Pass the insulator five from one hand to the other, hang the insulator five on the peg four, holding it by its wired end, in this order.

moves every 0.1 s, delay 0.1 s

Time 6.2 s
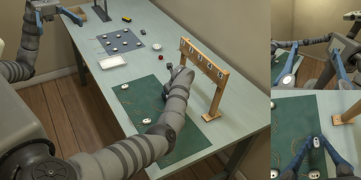C544 R539715461487588546589490544023e519653353 L439601430556507417418489444124e373670457

R493480496 L512512501501499500500
R488467493 L518519502501498501500
R483456489 L523523502502497501500
R478447486500499501500 L525526502502497501500
R476443483503498504500 L527528502503496501500
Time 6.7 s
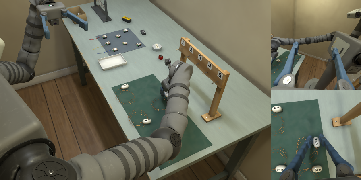C544 R536706459488588546589489544023e523652348 L444606431557508418419489442124e373672456

R475444481508495509500e518501472 L528529502503496501500
R477450481512493513500e513510469 L528528502503496502500
R480457482514492516500e508517470 L528528501503496502500
R483462483516491517500 L528528501503496502460
R485466484516491517500 L529528501503495502460e505509492
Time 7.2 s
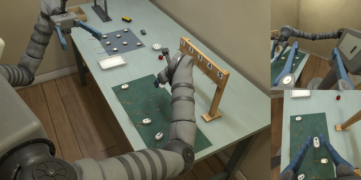C544 R527684452476580554587494548023e530653337 L455617432561512422422490438124e372675453

R487468483517491517500 L529528501503495502460
R488469483517491517500 L529528500503495502500
R489470482517492517500 L529528500504495501500
R489471482516492517500 L529528499504495501460
R490472481516492517500 L529528499504495502460
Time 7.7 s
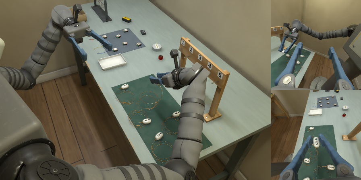C544 R521671445451558566581502558023e530661327 L467629432565516426426491433085e374678450

R490473480516491517500 L529527499504495502460
R491475479517491517500 L530527498504494502463e510508492
R492477479517491517500 L530526497504494502500
R492478479517492517500 L530526497504494502500
R493479479516492517500 L530526496504494502500
